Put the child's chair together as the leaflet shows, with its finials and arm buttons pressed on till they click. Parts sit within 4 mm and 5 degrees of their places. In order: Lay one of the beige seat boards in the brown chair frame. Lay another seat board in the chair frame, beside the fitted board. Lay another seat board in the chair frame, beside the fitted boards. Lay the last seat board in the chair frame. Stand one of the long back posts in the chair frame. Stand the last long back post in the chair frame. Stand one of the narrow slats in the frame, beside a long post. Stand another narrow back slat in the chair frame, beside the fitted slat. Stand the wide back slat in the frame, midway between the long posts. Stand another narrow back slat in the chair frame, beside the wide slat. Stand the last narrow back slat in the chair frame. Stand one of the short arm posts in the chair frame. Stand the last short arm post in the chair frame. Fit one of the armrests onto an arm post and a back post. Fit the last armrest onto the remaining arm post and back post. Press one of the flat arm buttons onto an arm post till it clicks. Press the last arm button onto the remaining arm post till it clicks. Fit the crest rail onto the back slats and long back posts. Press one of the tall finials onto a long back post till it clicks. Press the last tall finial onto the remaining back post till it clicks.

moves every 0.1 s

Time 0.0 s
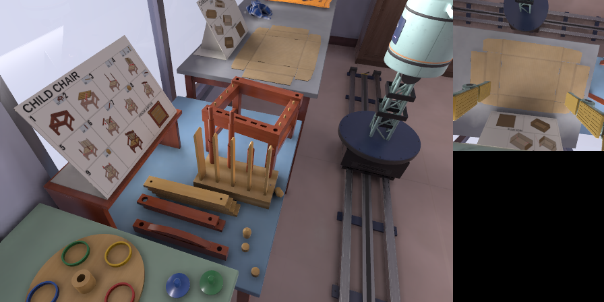C544 R578594624500600500467500406176e648414614

hold
B500501500
B500505500
B500510500
B500516500
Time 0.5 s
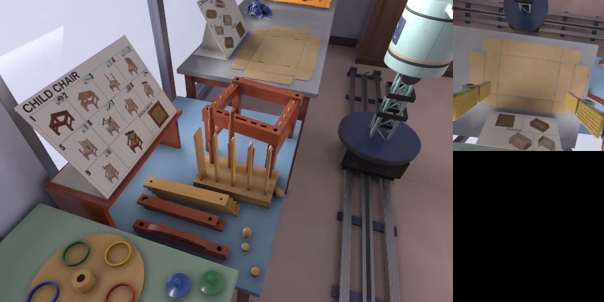C544 R578594622500600500467500406176e647414612

B500520500
B500525500
B499530500
B499535500
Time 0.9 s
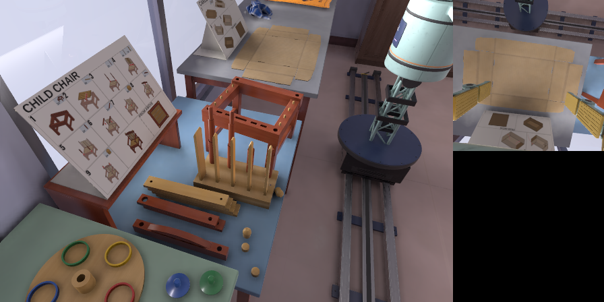C544 R574594613500600500467500406176e644414602

B500539500
B500543500
B499547500
B499550500
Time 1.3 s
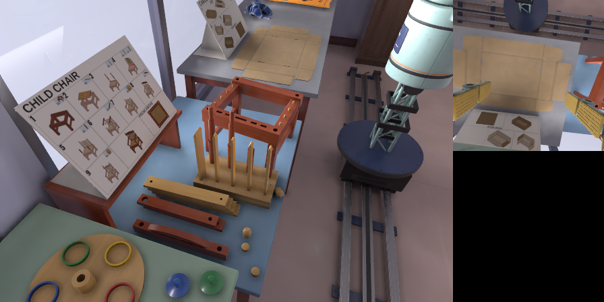C544 R569594595500600500467500406176e638414585

B500554500
B500558500
B499561500
B499563501
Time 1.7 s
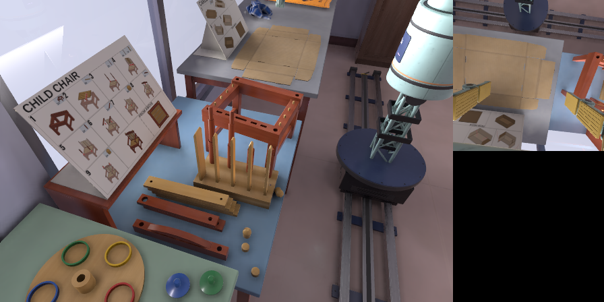C544 R561594572500600500467500406176e630414561

B500565500
B499567500
B499568500
B500570500
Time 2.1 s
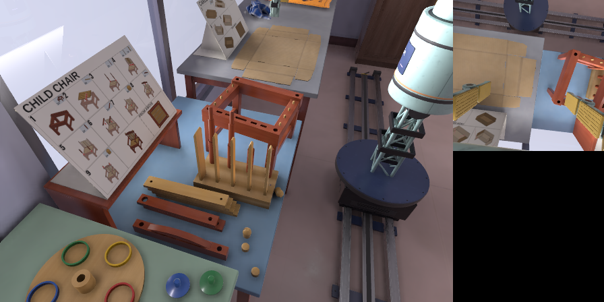C544 R552593545500600500467500406176e621414534

B499571500
B499572500
B500571501
B499571500
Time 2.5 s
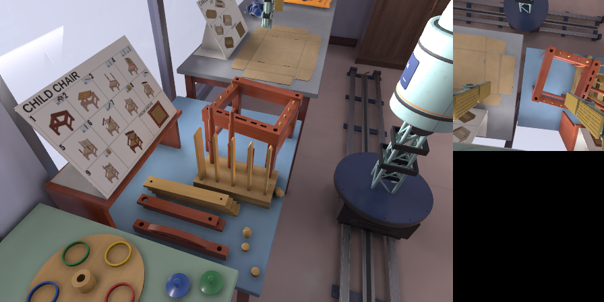C544 R541594516500600500467500406176e611414505

B499571500
B500570500
B499568500
B499567500
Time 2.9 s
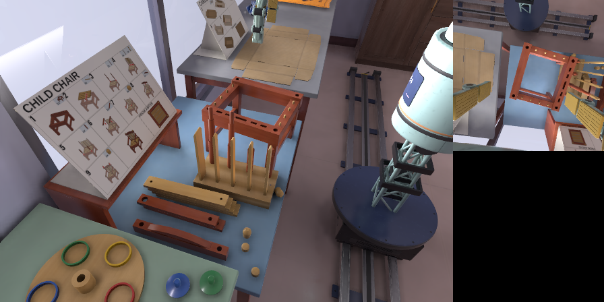C544 R532594487500600500467500406176e601414476

B500565500
B500562500
B499560500
B499557501
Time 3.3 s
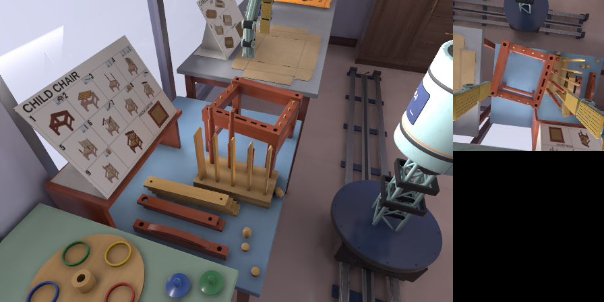C544 R523594461500600500467500406176e592414451

B500554500
B500550500
B499546500
B499542500
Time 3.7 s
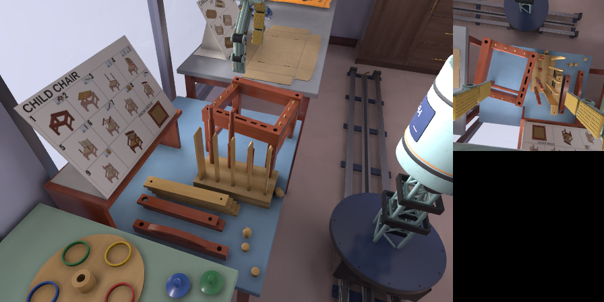C544 R516594443500600500467500406176e585414430

B500538500
B500534500
B500529500
B500524500
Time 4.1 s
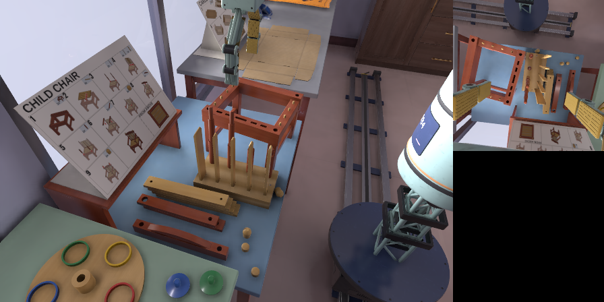C544 R511594428500600500467500406176e580414416

B500519500
B500514500
B500509500
B500504500
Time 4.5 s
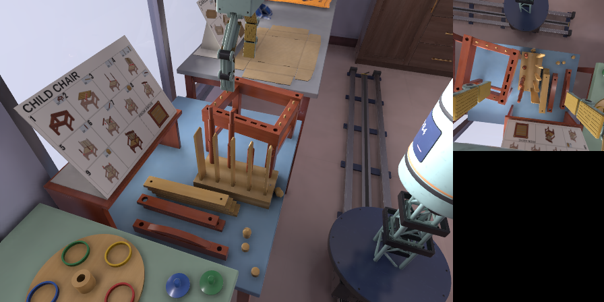C544 R509594420500600500467500406176e578414410

hold
hold
R492503499
R483508497500500500490
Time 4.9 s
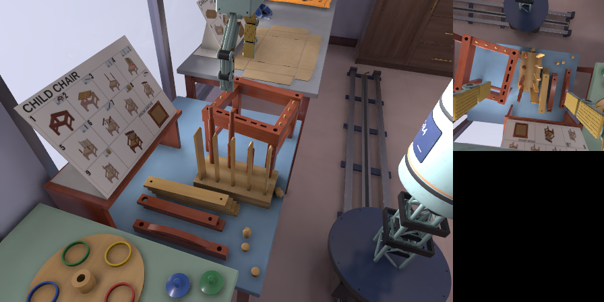C544 R508594420500600500467500406176e577415410

R472517496
R464525495500499500481
R460532494
R459535494500500501482
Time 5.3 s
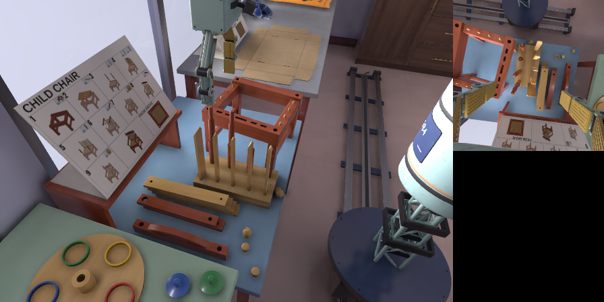C544 R493604418502600500468500405157e563426409

R459537493
R460539493500499502484
R463542493
R466543493500499503480
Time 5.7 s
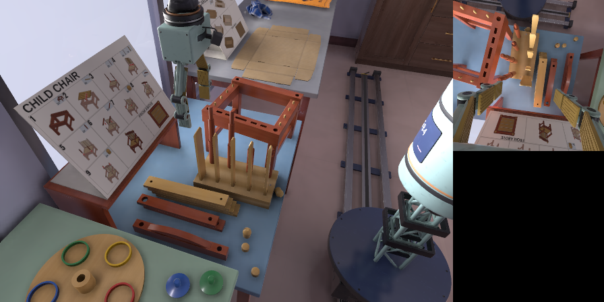C544 R476620415503600500468501405132e546443408

R468545493
R471547492500500503473
R476549491500500503500
R481551490500499503468
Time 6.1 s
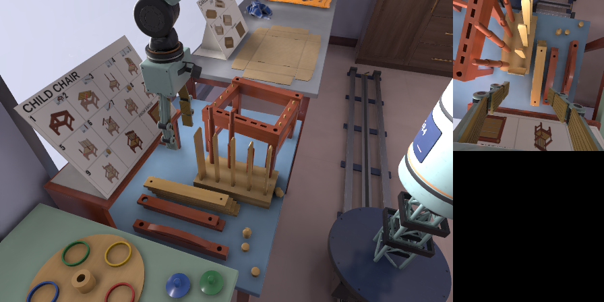C544 R464641411503600500469501405096e533462406

R487552488
R491553486500499503476
R494552483500499503500
R495548483500499503496
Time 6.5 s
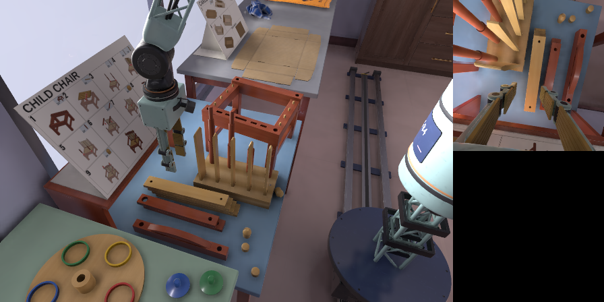C544 R460660407502600500470501405063e523480403

R496540487
R496532493
R497523497
R499516498
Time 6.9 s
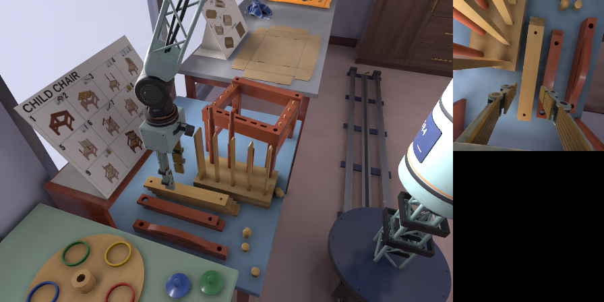C544 R458678402501600500471501404063e518492400

R500508499
R500502500
hold
hold
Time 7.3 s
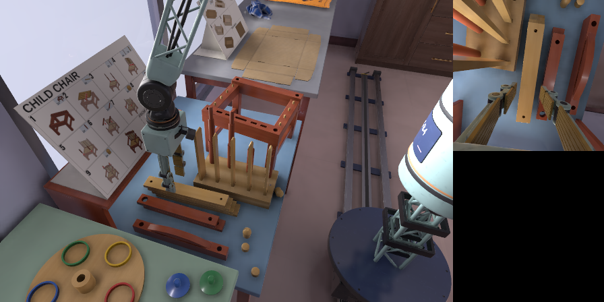C544 R458680402500600500471500404063e517493400

R500506500500499500497
R500512501500499500497
R500517501
R501517501
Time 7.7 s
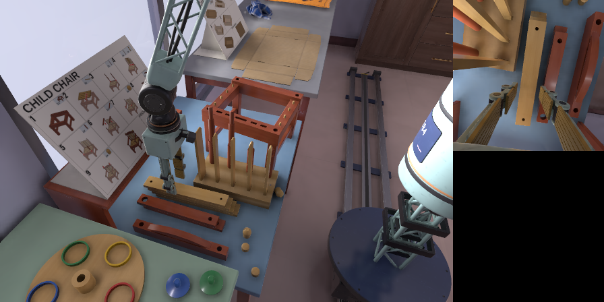C544 R458684402501600500472500404060e516497400

R500514500
R499510500
R500505500
hold
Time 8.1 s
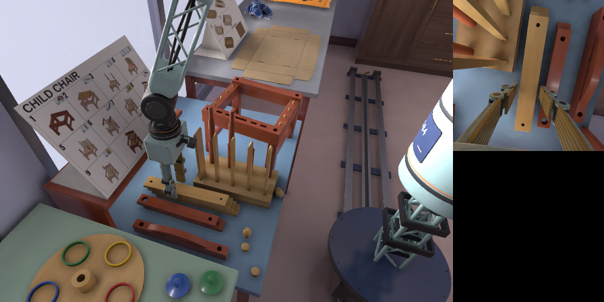C544 R458689402500600500472500404060e515501400

R500500500
R500500500500500500475
hold
hold
